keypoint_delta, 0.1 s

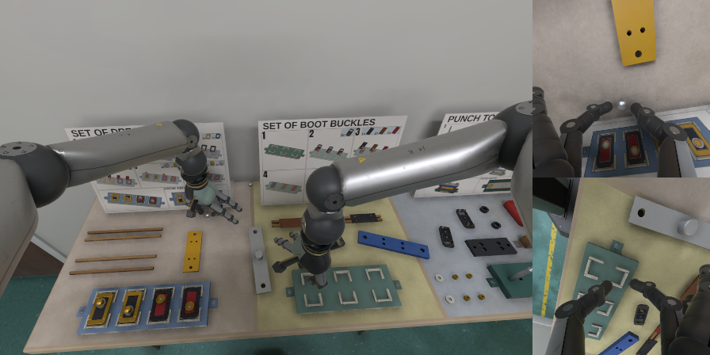R 101 636 244, -1 100 1, -50 -1 86, 24, tips 0 -22 145, 23 102 129, 0 20 146, -23 98 133. L -191 690 456, -1 100 0, -98 -1 19, 25, tips 0 22 145, 23 -102 129, 0 -20 146, -23 -102 129. Base. Head -3 49. Camera 716, 0 75 66, 100 0 0

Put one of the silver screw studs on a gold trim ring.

R500500500498500504502500496t500499500i500500500m500500500r500504496 L500506500496499501505499499t500500500i500500500m500500500r500500500 B500500500
